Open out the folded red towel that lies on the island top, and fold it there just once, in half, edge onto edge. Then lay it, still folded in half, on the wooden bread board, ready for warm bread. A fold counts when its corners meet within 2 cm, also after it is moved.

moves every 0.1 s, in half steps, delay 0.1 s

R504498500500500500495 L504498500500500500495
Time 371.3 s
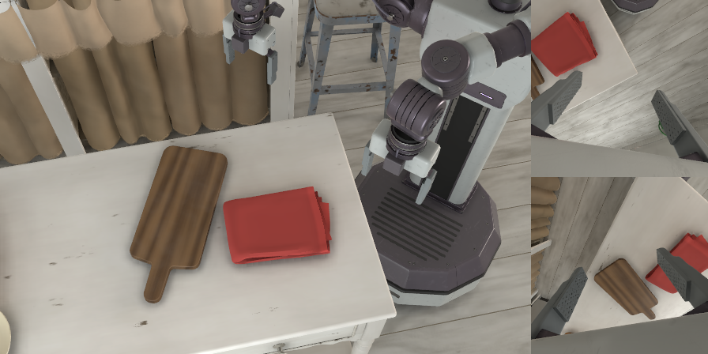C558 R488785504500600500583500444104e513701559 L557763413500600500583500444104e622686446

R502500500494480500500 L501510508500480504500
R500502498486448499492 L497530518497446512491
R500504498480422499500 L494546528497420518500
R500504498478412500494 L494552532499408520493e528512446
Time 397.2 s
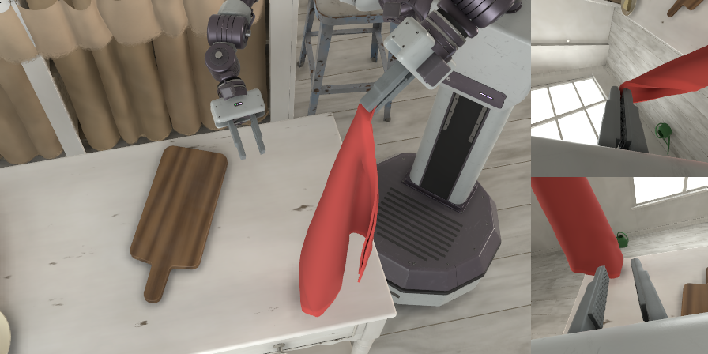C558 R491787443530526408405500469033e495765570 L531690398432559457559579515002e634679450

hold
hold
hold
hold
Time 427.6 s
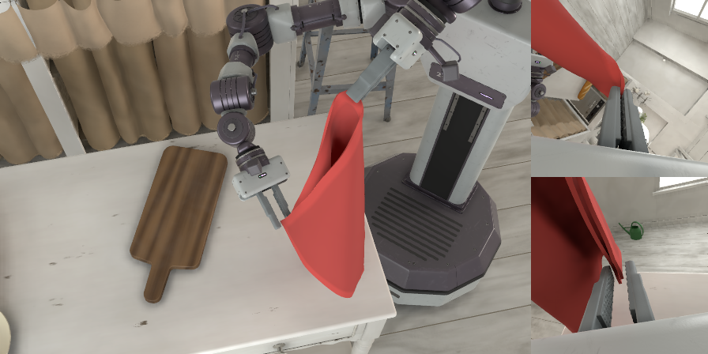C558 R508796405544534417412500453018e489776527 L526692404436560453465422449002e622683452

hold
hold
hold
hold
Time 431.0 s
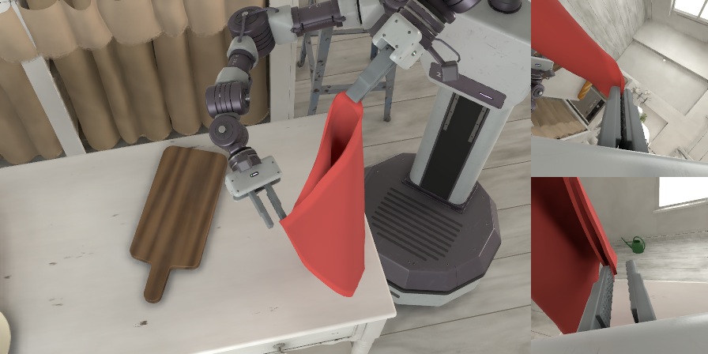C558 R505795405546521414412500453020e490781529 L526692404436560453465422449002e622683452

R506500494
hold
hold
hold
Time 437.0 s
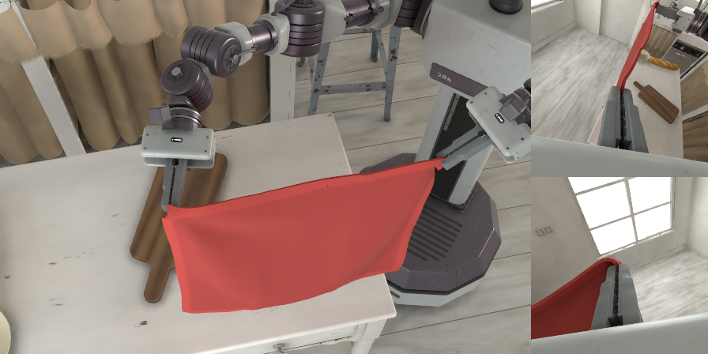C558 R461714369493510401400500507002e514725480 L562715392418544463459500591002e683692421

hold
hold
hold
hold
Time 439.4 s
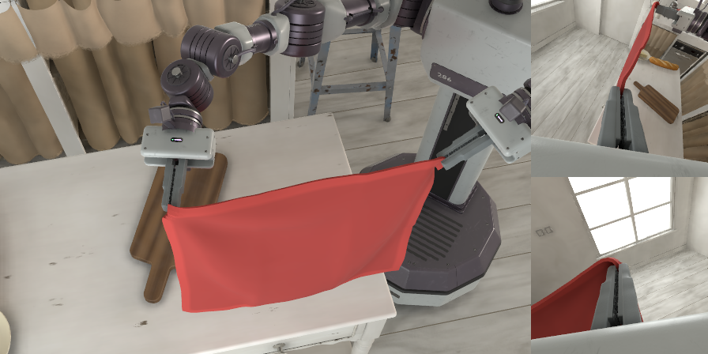C558 R461714369493510401400500507002e514725480 L562715392418544463459500591002e683692421

hold
hold
R506526494502504500500e479526511 L504524494500502498500
R507552490506508500500e456550525 L505550488500506494500
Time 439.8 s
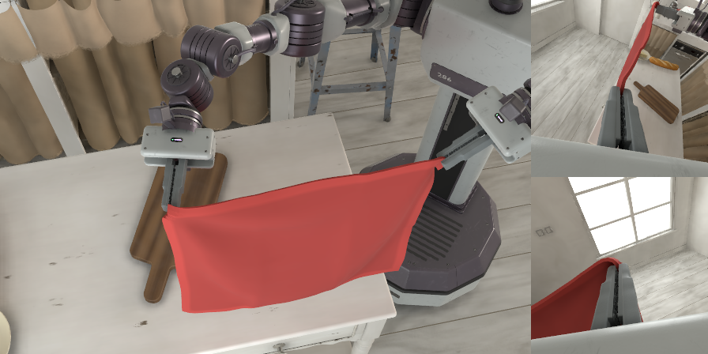C558 R461715369493511401400500508002e512726481 L562716391418544464459500591002e683692420

R501582508512508501500 L500580504505510490500
R495590536516504501500 L492592533507512488500
R491594570520496501500 L489596567509514487500e479510482
R490590589522490502500 L486592589509516487500e471502488
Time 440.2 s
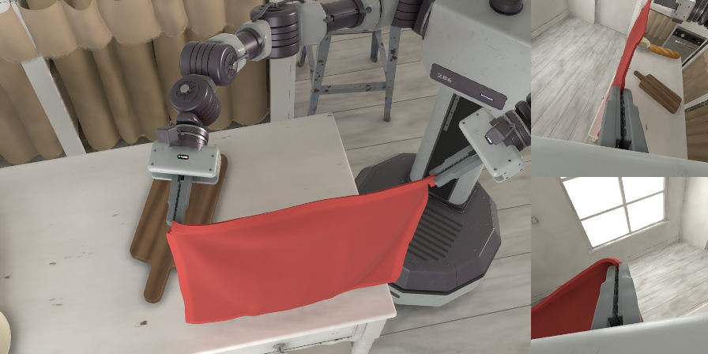C558 R460730371489519402401499511002e502736489 L561731393419550470465499593002e683696416

R489586595522486502500 L485590597511516487500e463500489
R489588593522484500500 L485590595511516487500e455504487
R490592587524484500500 L484592589511516487500e449506484
R488592587524484500500 L484592589511516489500e441506484
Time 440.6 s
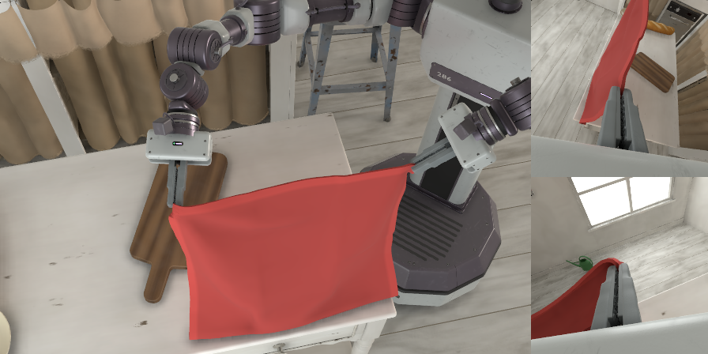C558 R457747389496532405400497503002e494743504 L558749412421559481474495596002e677696415

R488590589522482500500 L486592591511516489500e435508483
R490586591520482499500 L487590593511516489500e431512483
R489588593520482499500 L485590593513516489500e423516483
R490588591520482499500 L486588591513516491500e417522482
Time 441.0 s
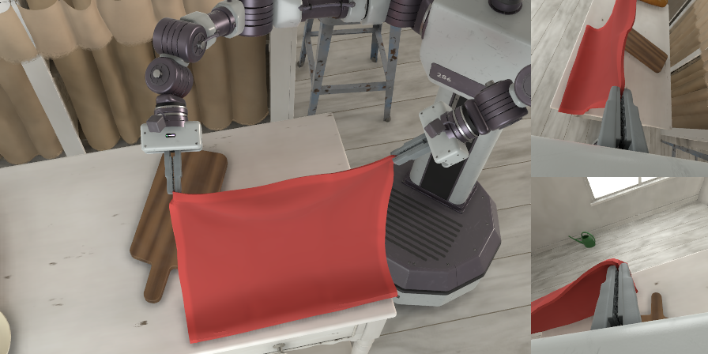C558 R454765406506545411400498492002e490746514 L555767429425566493483490598002e665696412

R488588589520484501500 L486588591511516493500e411524486
R488586589520486503500 L486590589509516493500e402530491
R490586589520486505500 L486590589507514492500
R488586589520486505500 L488588589507512492500
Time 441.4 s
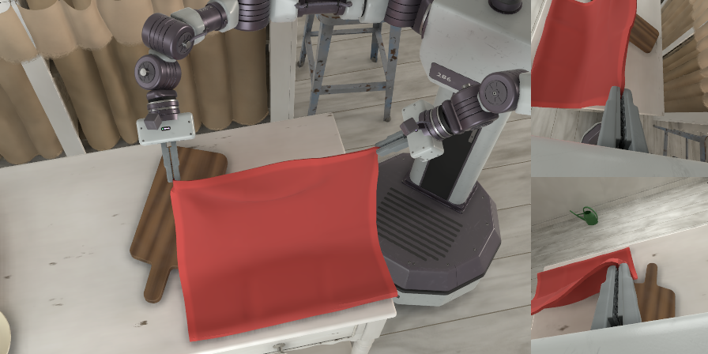C558 R451782423514557419402499482002e489748521 L551785446429570505492485598002e648700411

R490588589520488505500 L488588591505512492500
R488586589518488505500 L486588589505512492500
R490586589518488505500 L486586587505512492500e390556522
R488586589518488507500 L486588587507512492500e394564525
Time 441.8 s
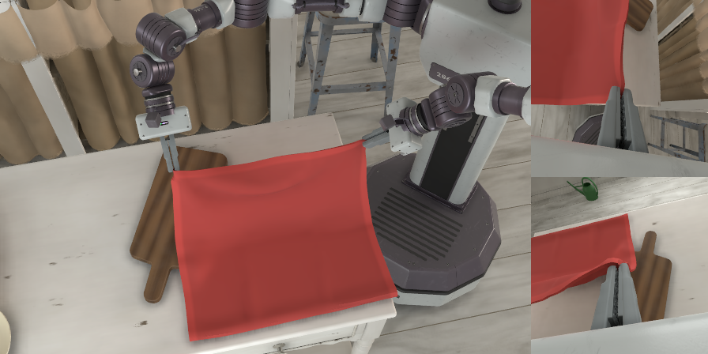C558 R447799440518566428404498474002e488750526 L548802463434574513498482598002e626707414

R490586587520488507500e500508496 L488586587506512494500e402570529
R490586589520486505500e501506490 L488586587506512494500
R488584589518486505500e501514480 L488586587504512494500
R488584587518486505500e502520476 L486586587504512494500
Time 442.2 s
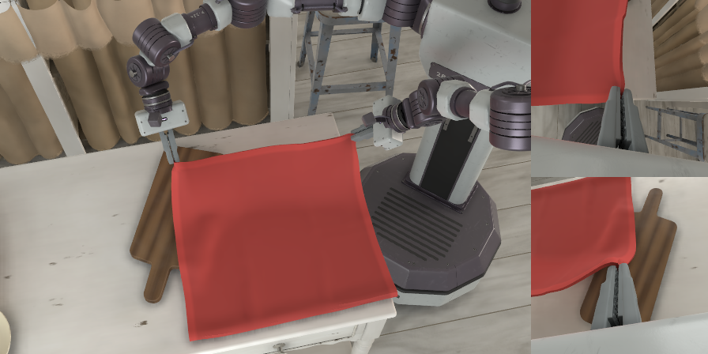C558 R444817457522575438406498465002e487752528 L545819480439576520505478597002e606720420

R490578584516488505500e502528476 L486580583504512494500e437616518
R493570578514490503500e501530480 L489572577504510496500e454636501
R493558568510492503500 L491562568504508498500e468640496
R494548560508492503500 L492552560502506498500e473620508
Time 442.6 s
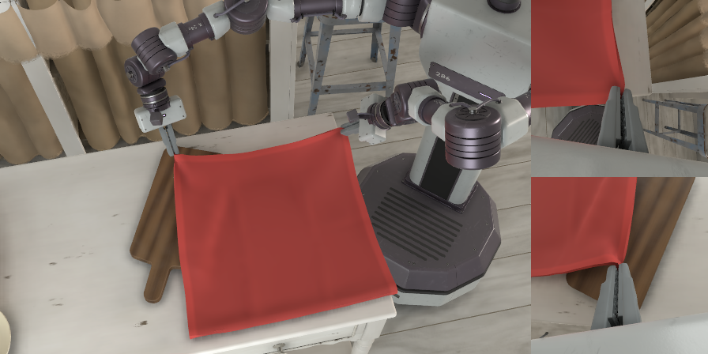C558 R441832473524581447409500458002e487756526 L542835496443578527511475596002e592740425

R496540556508492505500 L492544554500504498500e481604517
R496534552506494504500 L492538550500504498500e485590517
R497530546504496502500 L495534546e489580517
R497526540504496502500 L495530540500504500500e495572520
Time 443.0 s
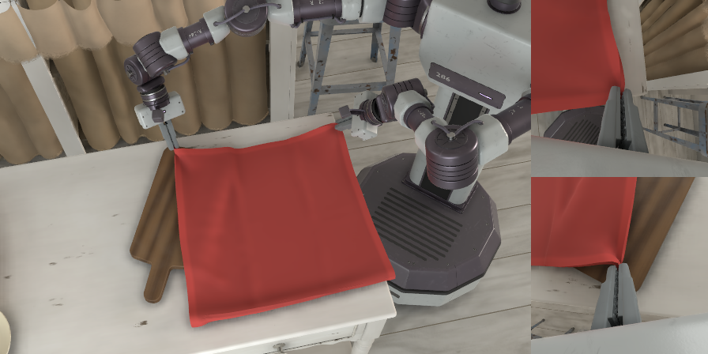C558 R439840483525584452411500454002e487761526 L540844506445579529514474596002e588761428

R502516524 L498518526
hold
L502498500502500500500
hold
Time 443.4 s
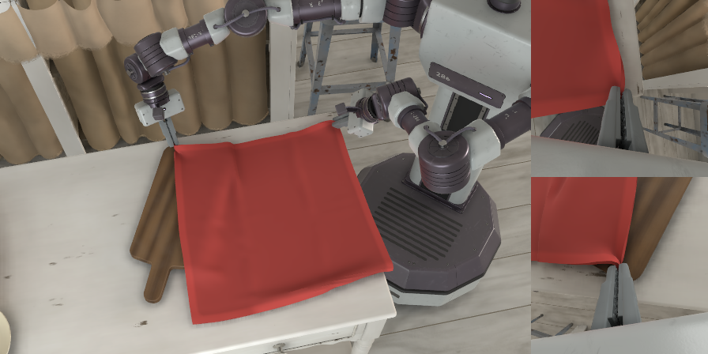C558 R439843488525585453412500453002e487763527 L540847510446579529515475596002e587770431

hold
hold
hold
L502498498
hold
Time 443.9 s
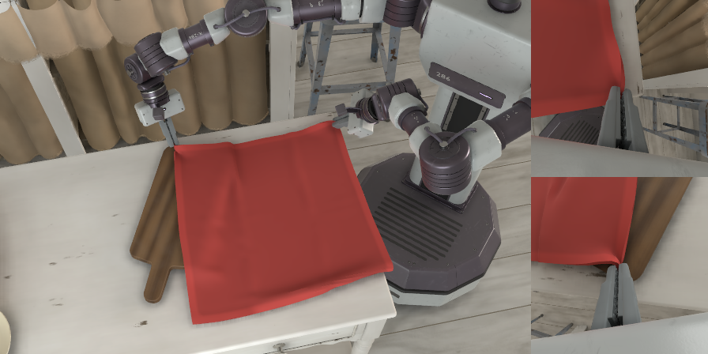C558 R439843488525585453412500453002e487763527 L540847510446579530514474595002e587770430

hold
hold
R503496516500504500500 L499498520498510498500e498516506
R500496530500510500500 L497496536498520498500e499530514
R497498542500514500500 L494496550498526496500e493524520
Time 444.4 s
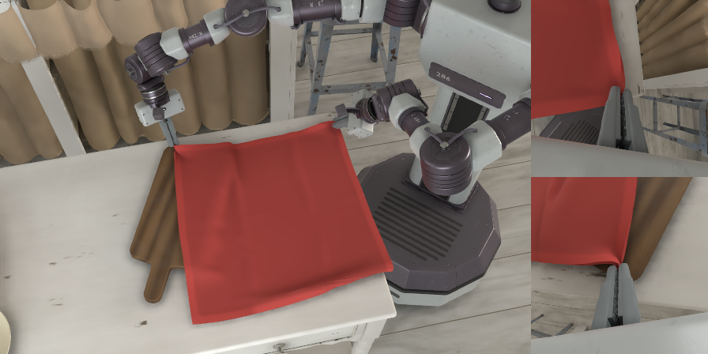C558 R439843488524585453412500453002e487763527 L539847511447579530516474595002e587771430

R497498542500514500500 L494496550498526498500e490518523
R497500538500514500500 L495496548500526498500e492520524
R500498532500512500500 L497496540500522498500e497530518
R502498522500508500500 L498498524502514498500e501528512
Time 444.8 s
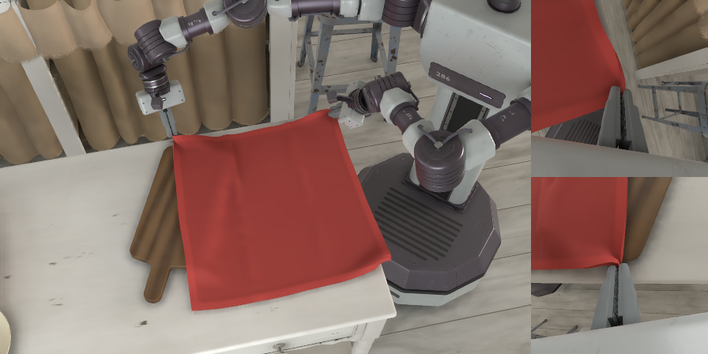C558 R437843496520585451408500462002e487762535 L538847520454581538531475592002e586775434

hold
L502498502500502500500
hold
hold
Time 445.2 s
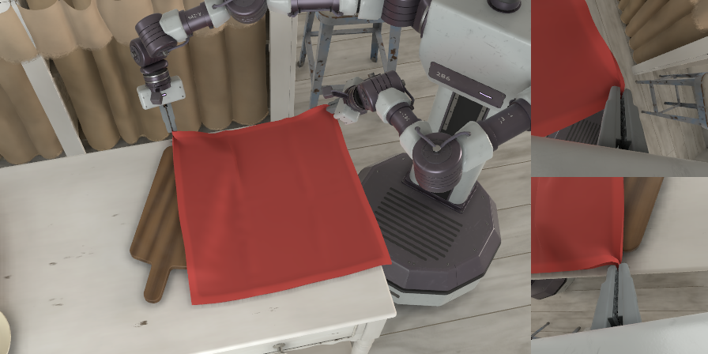C558 R437843499518585450406500465002e487762539 L537847523458581541536474589002e586779436

hold
hold
hold
R506498498500500500528 L504500500500500500528
hold
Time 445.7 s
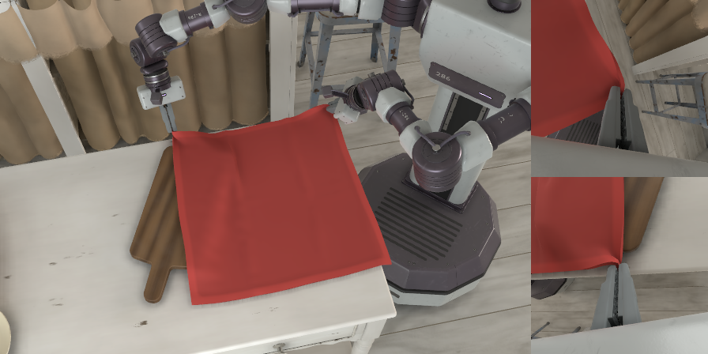C558 R437843499518585450406500465002e487762539 L537847523458581541537474589002e586778436

hold
L502498500
hold
hold
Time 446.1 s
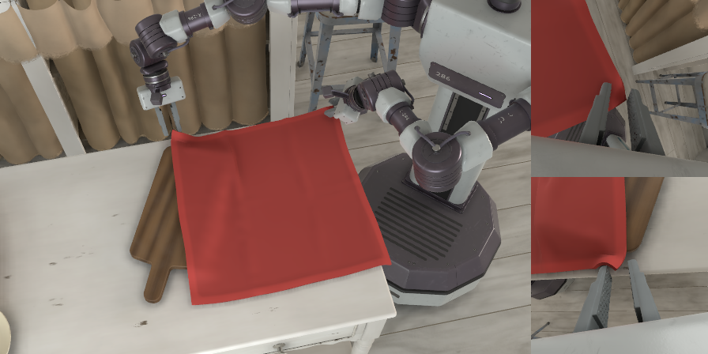C558 R437843498519585450406500465029e487762538 L538847523458581541537474589029e586778436

R504496502
R502480506 L508482497
R497456510 L515458493
R495428516 L523430486
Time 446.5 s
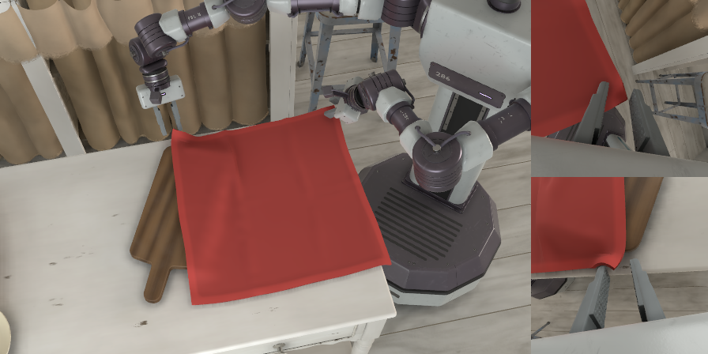C558 R436842499519585450406500465030e487762538 L538845523458581541537474589030e586778436

R493408520 L529410480
R505418518502504500500 L521414455496492500500
R527442514504506500500e504456550 L501434424490482497500
R550472508506508500500 L483458399484472495500
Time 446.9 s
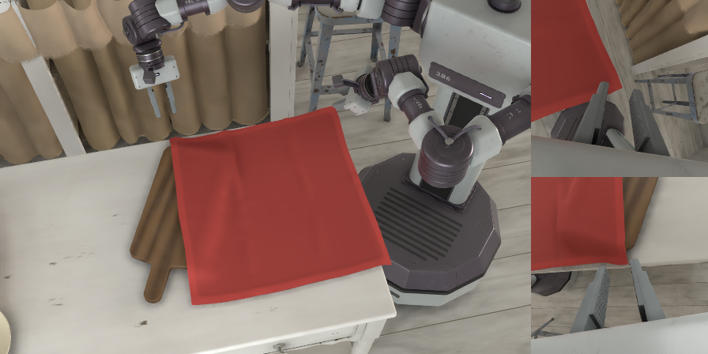C558 R435827502518585451406500467030e487753538 L542830516456581538534475591030e586766431

R562488504508506503500 L470470386482468497500
R564494503508506503500 L466476381482464499500
R564494501508508503500 L467480377482464501500
R564496499506508502500 L469482377484464501500e517452483
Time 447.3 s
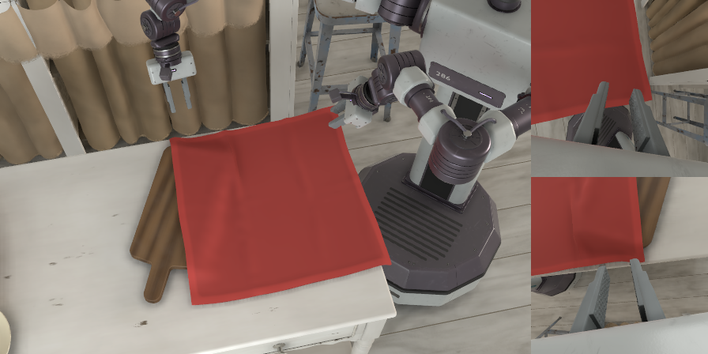C558 R445824503514588454404500471030e491751558 L536824494452586519513485598030e589754426

R564496499506508502500 L469482375484464503500e519438487
R564500501506508500500 L467486375484462503500e517444491
R562502500506508500500 L467490377486460501500
R562508500508506501500 L467500377490456501500
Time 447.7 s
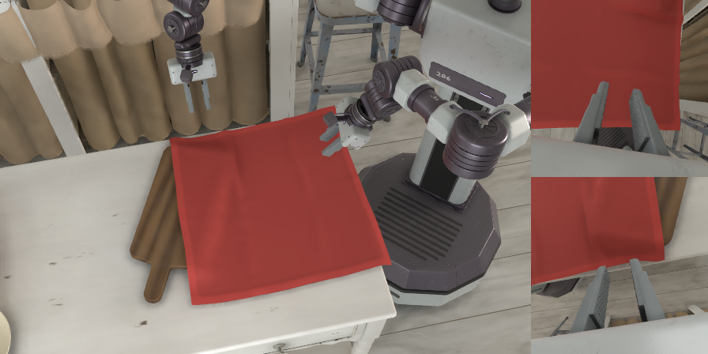C558 R457824503510590457403500477030e495755571 L529821470449586498489496599030e593743422

R560510498508506503503 L469508377492452501503
R560514498506506500500 L470518380492450499500
R560518498506506500504 L470522384494448500504
R558520500506506500500 L470528388494446502500
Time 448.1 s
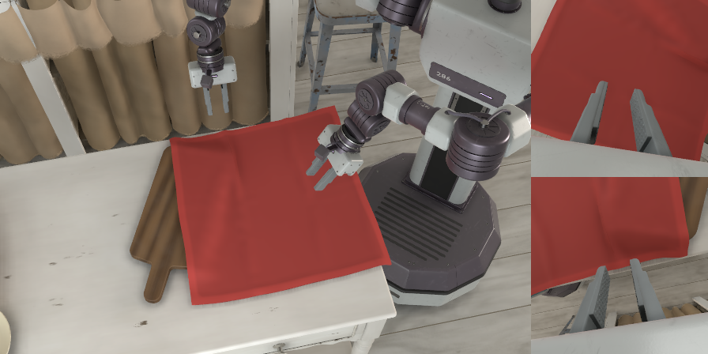C558 R468827502507592461402500482030e498759578 L522824447453585478458501591035e594743422

R556522500506506500506 L470530386494446504500
R556522500506506500500 L472532386492446505500
R558524498506504500500 L472532386491446507503
R556522498506504500500 L472532392489448509500
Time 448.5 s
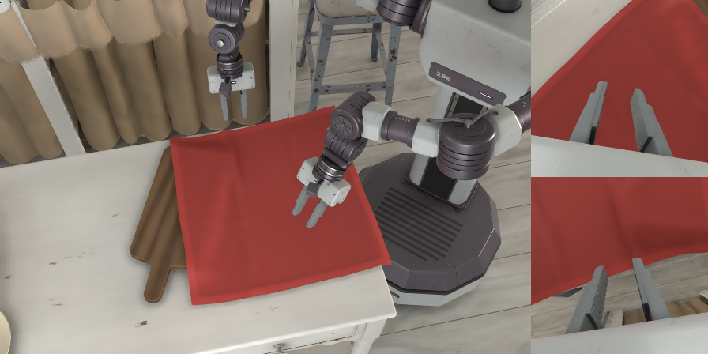C558 R479832502505594465401500486036e500761581 L515830424463583459428503570036e591748425

R554520500506504500500 L471528398489452511500
R544516501506504500500 L474522416489462513500e473566538
R536512501504504500503 L480514436491472511500e486580523
R522506500502502500503 L495512460494482506500e493568512
